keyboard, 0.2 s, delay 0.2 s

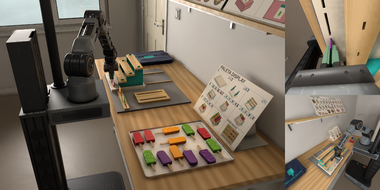R -224 702 1670, 0 100 1, 97 0 26, 3. Base. Camera 775, -1 45 89, 100 1 0

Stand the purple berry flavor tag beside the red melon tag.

> f4 x3
